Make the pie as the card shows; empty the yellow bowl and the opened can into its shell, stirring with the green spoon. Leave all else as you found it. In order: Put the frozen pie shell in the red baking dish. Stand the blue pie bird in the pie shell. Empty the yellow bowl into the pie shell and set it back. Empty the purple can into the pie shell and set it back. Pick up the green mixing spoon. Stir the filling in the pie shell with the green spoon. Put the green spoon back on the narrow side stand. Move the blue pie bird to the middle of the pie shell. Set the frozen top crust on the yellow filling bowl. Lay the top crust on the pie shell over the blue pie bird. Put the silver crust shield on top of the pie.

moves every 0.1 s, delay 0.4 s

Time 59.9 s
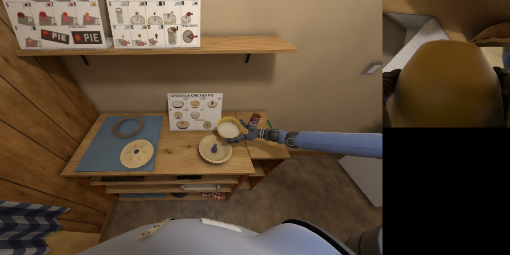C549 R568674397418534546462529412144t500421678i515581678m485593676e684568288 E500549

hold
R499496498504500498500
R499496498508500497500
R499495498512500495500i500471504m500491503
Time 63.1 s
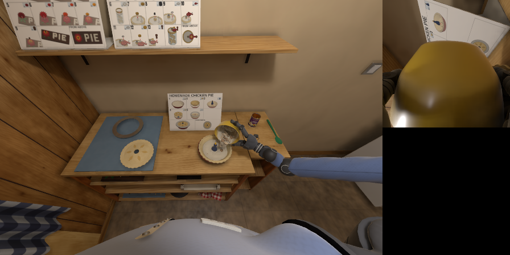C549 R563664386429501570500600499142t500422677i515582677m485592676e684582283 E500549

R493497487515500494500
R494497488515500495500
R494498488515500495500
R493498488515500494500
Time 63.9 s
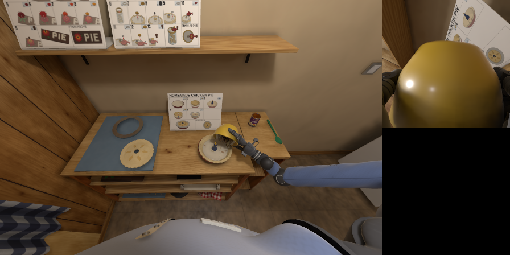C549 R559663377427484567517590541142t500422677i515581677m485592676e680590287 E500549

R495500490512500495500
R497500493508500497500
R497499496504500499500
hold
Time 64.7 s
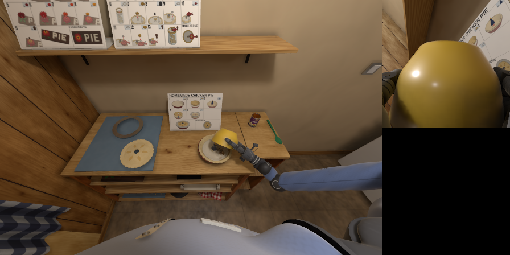C549 R556664370425475561528572564142t500421677i515581677m485592676e677596289 E500549

hold
hold
hold
hold
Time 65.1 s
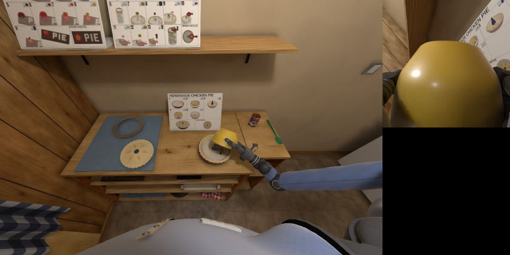C549 R556664370424474560527571565142t500421677i515581677m485592676e677596290 E500549

hold
hold
hold
hold
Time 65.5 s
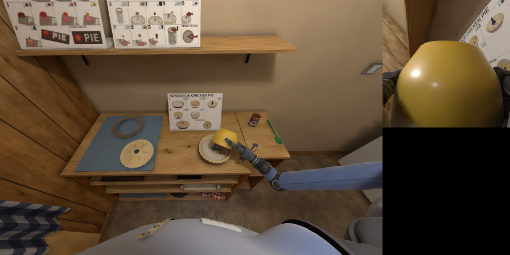C549 R556664370424474560527571565142t500421677i515581677m485592676e677596290 E500549

hold
hold
hold
hold
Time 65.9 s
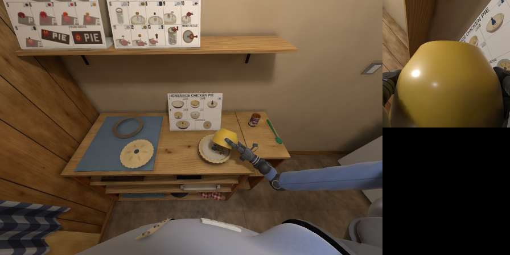C549 R556664370424474560527571565142t500421677i515581677m485592676e677596290 E500549

hold
hold
hold
R500497502496500501500
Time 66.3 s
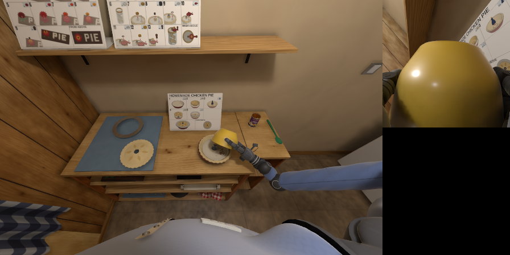C549 R556664370424474560527571565142t500421677i515581677m485592676e677596290 E500549

R502497506491500503500
R504496511485500506500
R506496515479500509500e507486495
R508495519474500511500e509482493
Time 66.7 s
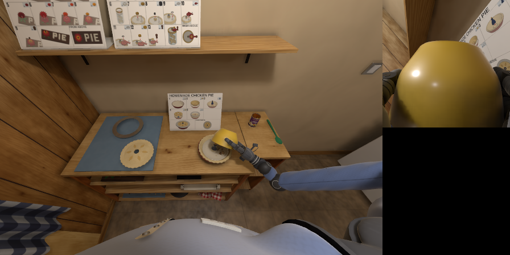C549 R556664371424475560527573563142t500421677i515581677m485592676e677595289 E500549

R509496520472500512500e509480493
R509497520472500511500
R509498519472500511500
R508498519472501511500
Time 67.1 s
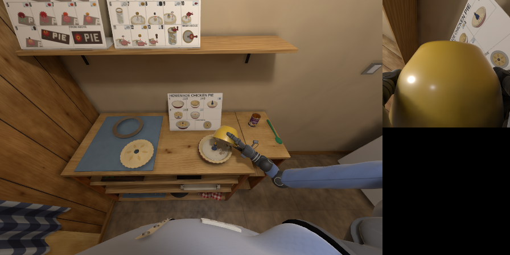C549 R559664377427484566516591539142t500421677i515581677m485592676e680590287 E500549

R508499518472501511500
R507500517472500511500e506482495
R507503515472500511500e504482499
R506503514472500512500
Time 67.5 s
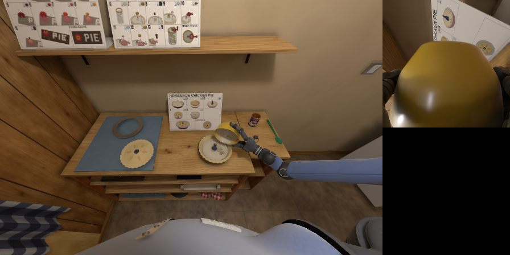C549 R563664386428500569498600498142t500421677i515581677m485592676e684582284 E500549

R505505512472500512500
R504506510472500511500
R503505508472500511500
R503505505472500511500
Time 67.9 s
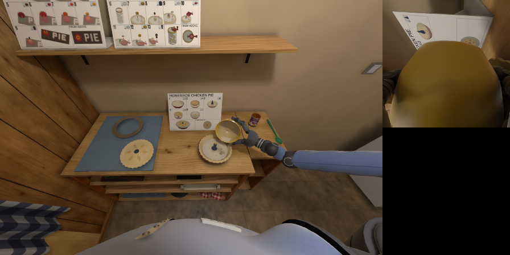C549 R566667393426515566481589458142t500421677i515581677m485592676e685575283 E500549

R503505503472500511500e498494507
R510506501475502510500e500495502
R519506499479505509500e502496496
R535506494485508508500
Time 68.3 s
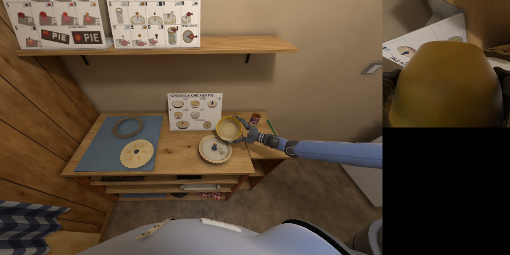C549 R567671397422528556468559426142t500421677i515581677m485592677e686572283 E500549

R547506492490511506500
R556507490493513505500
R558507490494514505500
R560506491495514505500e508495472
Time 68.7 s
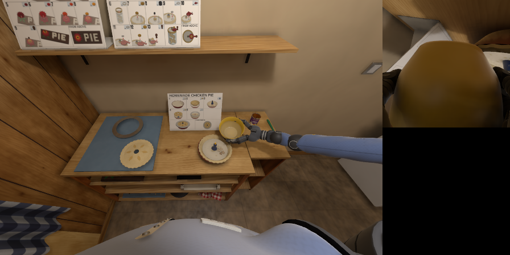C549 R576674396421534552456528415142t500421677i515581678m485591677e687570280 E500549

R559506491495514505500e506496476
R559507490496514506500e505497478
R559508490496514506500
R554508491496513506500
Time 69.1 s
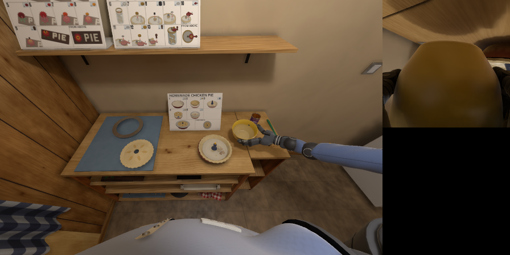C549 R601678394430534563438515423142t500421677i515580678m485591677e691568267 E500549

R546511492497511505500
R531516494499508504500
R517519497500505502500
R505517499
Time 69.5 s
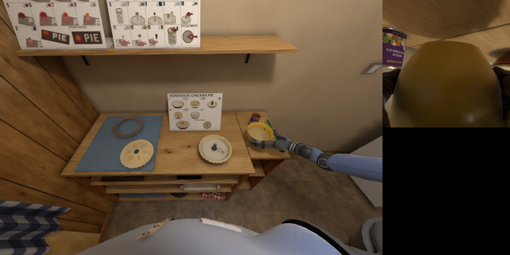C549 R626682390440533573424504436142t500421677i515580678m485591677e693567258 E500549

R501513499
R498507498500501500500
R499503499
R499499499
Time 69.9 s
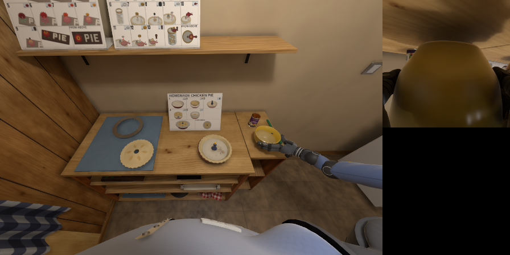C549 R636690389445532577419500442142t500420677i515580678m485591677e692570259 E500549

hold
hold
hold
R499498499t500527503i500477503m500482506
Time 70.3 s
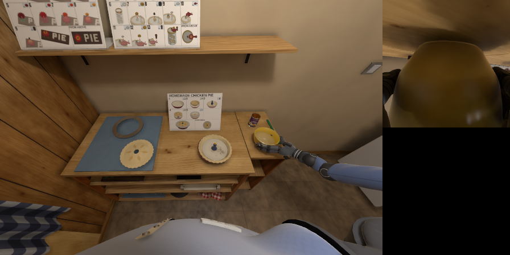C549 R635693389446532578418500442142t500420677i515580678m485591677e692572261 E500549

Rt500507503i500495502m500494502
Rt500487497i500516495m500508495
Rt500476491i500522492m500514492
Rt500475490i500526490m500516492
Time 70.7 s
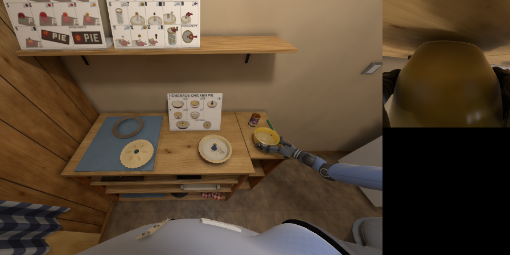C549 R635693389446532578418500443142t500420677i515580678m485591677e692572261 E500549

Rt500485493i500514494
Ri500505498m500503498
hold
hold
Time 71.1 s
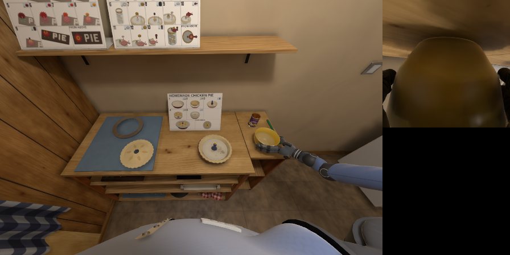C549 R635693389446532578418500443152t500399670i515600671m485602671e692572261 E500549

hold
hold
hold
hold
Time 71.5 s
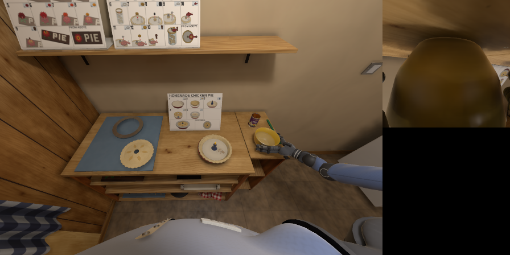C549 R636693389446532578418500443152t500394667i515605669m485605669e692572261 E500549

hold
hold
hold
R502496495
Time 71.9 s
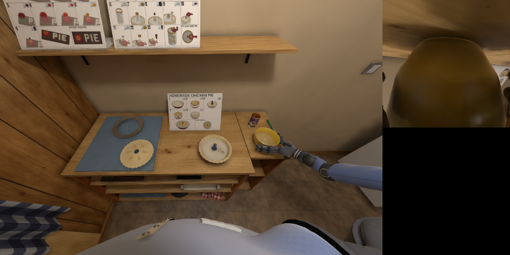C549 R635693389446532578418500443152t500394667i515605669m485605669e692572261 E500549

R508491487
R515486477
R521481468
R522479465
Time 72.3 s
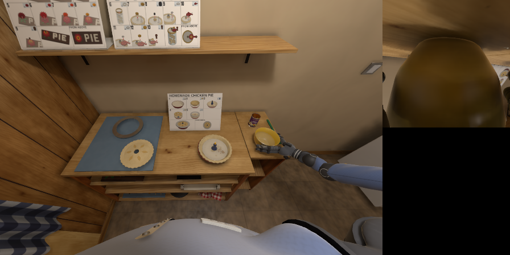C549 R636693389446532578418500443152t500394667i515605669m485605669e692572260 E500549

R521481467
R515485476
R507492488
hold
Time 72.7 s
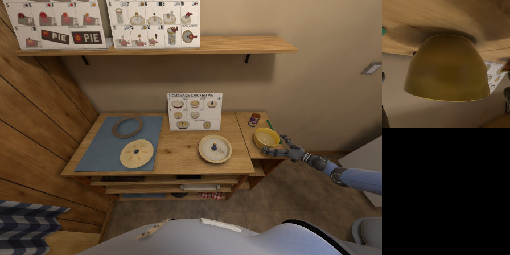C549 R644686377446532578418500443152t500394667i515605669m485605669e695564248 E500549

R499499500
hold
hold
hold
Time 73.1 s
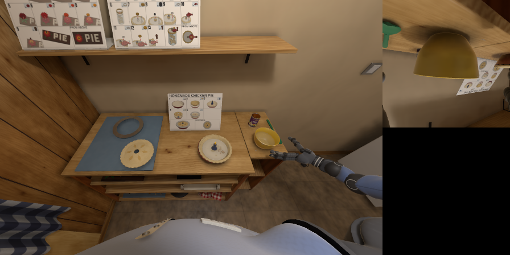C549 R648683371446532578418500443152t500394667i515605669m485605669e695561243 E500549

hold
R499498499
hold
hold
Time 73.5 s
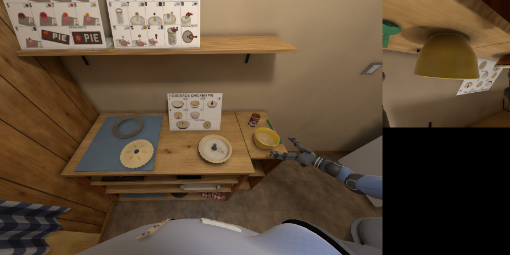C549 R648683371446532578418500443152t500394667i515605669m485605669e695561243 E500549

hold
hold
hold
hold
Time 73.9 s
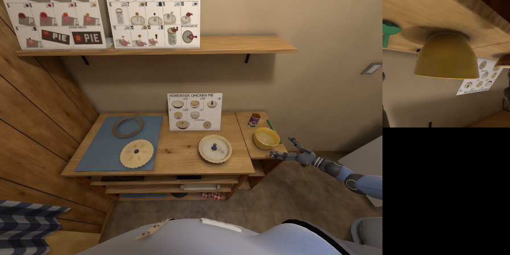C549 R648683371446532578418500443152t500394667i515605669m485605669e695561242 E500549

hold
hold
R499489497t500502502i500496503m500497502
R500478494t500510507i500487508m500489508
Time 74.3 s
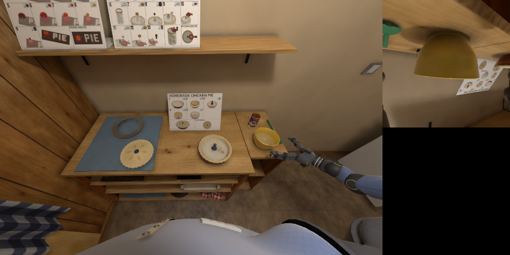C549 R648683371446532578418500443152t500394667i515605669m485605669e695560243 E500549

R501463490t500511507i500487508
R500451488t500512507i500487506m500488507e500478459
R500442485t500510504i500488503m500485504e498476451
R500436485500499500500t500508502i500489501m500486502e496477448
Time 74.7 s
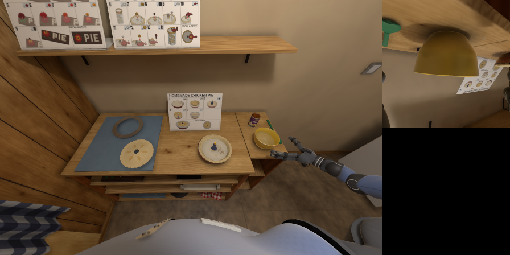C549 R648679370446532578418500443152t500397670i515601672m485602671e696558239 E500549

R501438486499498500500t500506500i500488500m500488500
R501443491499496499500t500504500i500489500m500489500
R502455503498492497500t500507500i500489500m500489500
R502469516496486495500t500510500i500489500m500488500
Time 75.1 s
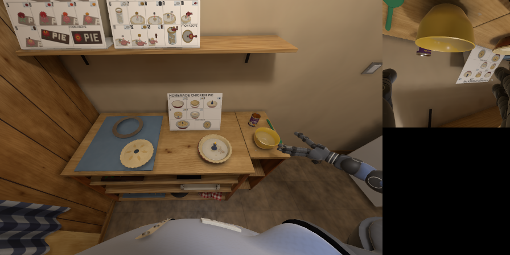C549 R649656365446532578418501443151t500411677i515584678m485584679e695547219 E500549

R503483529494480493500t500510500i500489500m500489500
R503493537493476492500t500510500i500496500m500491500
R502498538494477493500t500509500i500495500m500495500
R501499535494479494500t500509500i500496500m500497500
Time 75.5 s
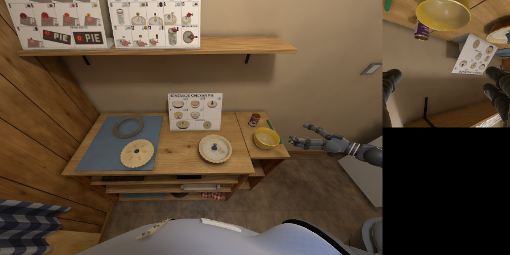C549 R650639365442536573422502437132t500417677i515572678m485572678e693541209 E500549

R500501534495482495500t500509500
R498509537496485496500t500502500i500496500m500495500
R498519542497488497500t500501500i500499500m500499500
R498530546498493498500i500499500m500499500
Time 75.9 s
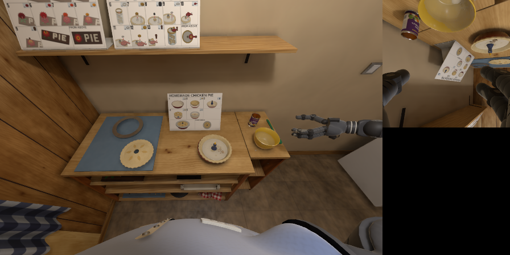C549 R651637379425549545449502414108t500431677i515563678m485562678e696549233 E500549

R497537548t500511500i500492500m500493500
R497541547t500503500i500501500m500501500
R498541547i500502500
R498541547
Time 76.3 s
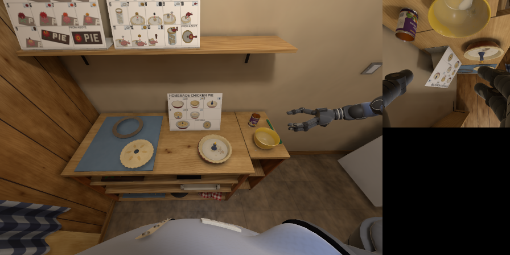C549 R652645396420553530465500406103t500435677i515560678m485559678e693561261 E500549

R498541547
R498539545
R498535540m500501500
R498525529
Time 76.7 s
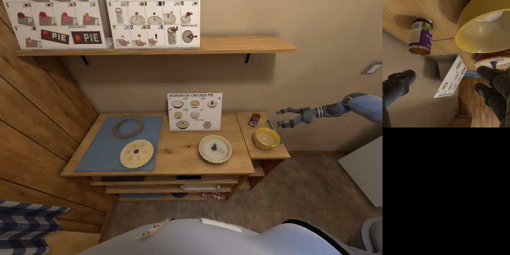C549 R652662416420553529466500406099t500438677i515560678m485560678e684572287 E500549

R498515518
R499506507
hold
hold
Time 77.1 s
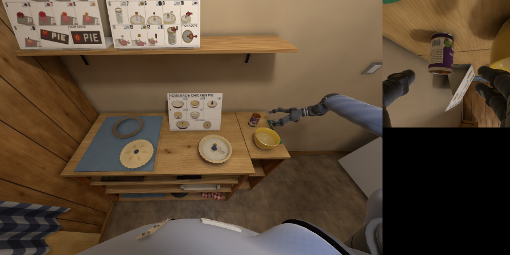C549 R652677432420553529466499406100t500438677i515560678m485560678e670580310 E500549

hold
R491504501
R484509504
R475514506
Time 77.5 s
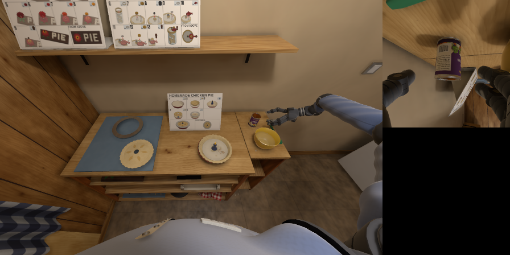C549 R652678434421553529465500406100t500438677i515560678m485561678e668581313 E500549

R470517508t500504500i500496500m500496500
R470517508t500505500i500495500
R474515507m500495500
R479511506i500497500m500496500
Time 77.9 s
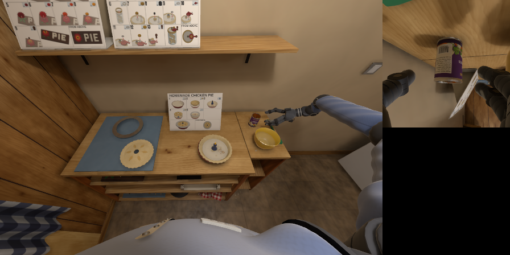C549 R647683436421554529465500406100t500438677i515560678m485561678e666584314 E500549

R482510504i500498500
R486507503t500502500
R490504501t500503500i500496500m500496500
R494501500t500501500i500499500m500499500
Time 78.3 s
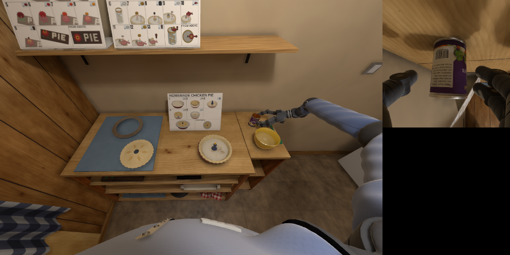C549 R636690440421554529465500406091t500442677i515556678m485556678e663589316 E500549

Rm500501500
Ri500501500
Rm500501500
hold
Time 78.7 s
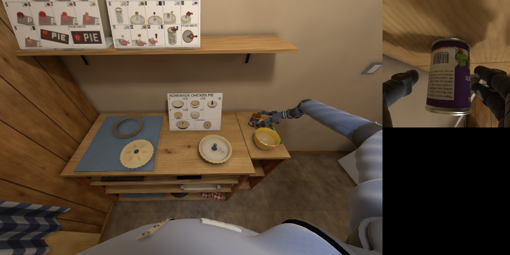C549 R632692441421554529465500406086t500445677i515553678m485553678e662592317 E500549

hold
hold
hold
R498499498
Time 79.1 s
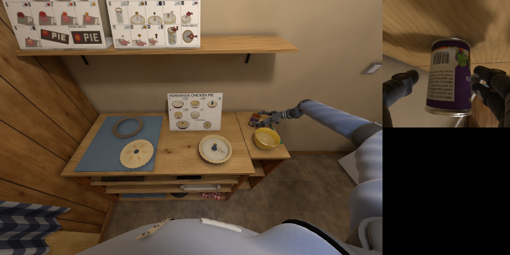C549 R632692442421554530465500406087t500444677i515554678m485554678e662592317 E500549

hold
R498498498
hold
Rt500507500i500493500m500493500
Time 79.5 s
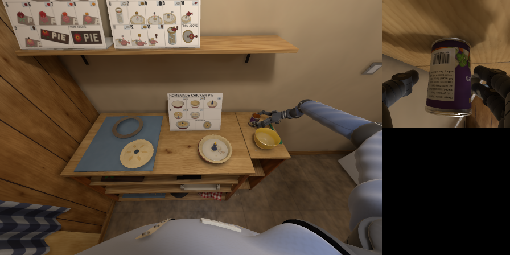C549 R632692442421554530465500406087t500444677i515554678m485554678e662592317 E500549

Rt500511500i500488500m500488500
Rt500511500i500488500m500488500
Rt500512500i500488500m500488500
Rt500512500i500502500m500488500
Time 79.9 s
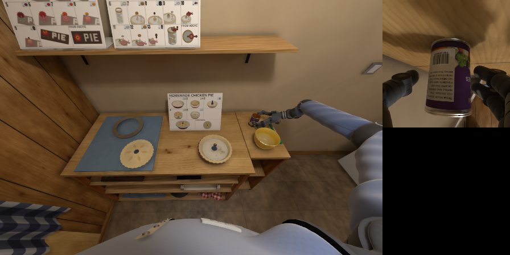C549 R632692441421554530465500406085t500445677i515553678m485553678e662592316 E500549

Rt500502499i500499499m500499499
Rt500512497i500490498m500491498
Rt500519495i500482497m500484496
Rt500522494i500482497m500482496
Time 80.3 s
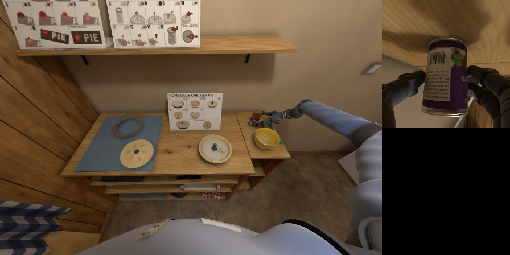C549 R632692441421554530465500406062t500457677i515542678m485541679e662592316 E500549

Rt500521495m500483497
hold
hold
hold
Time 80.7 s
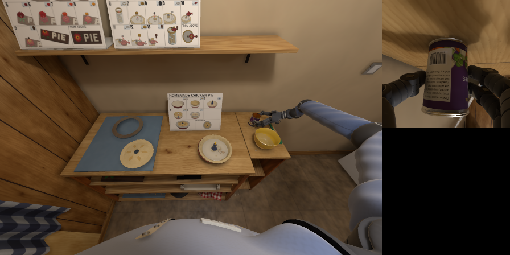C549 R632693441421554530465500406059t500459676i515541678m485541678e662592316 E500549

hold
hold
hold
hold
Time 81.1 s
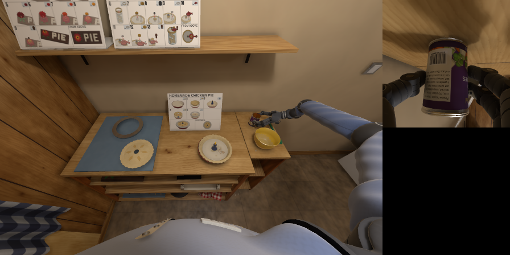C549 R632692441421554530465500406059t500459676i515541678m485541678e662592316 E500549

hold
hold
hold
hold
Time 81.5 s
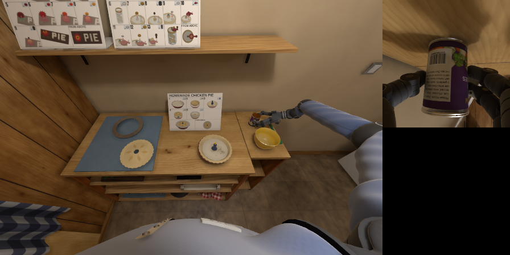C549 R632692441421554530465500406059t500459676i515541678m485541678e662592316 E500549

hold
hold
hold
hold
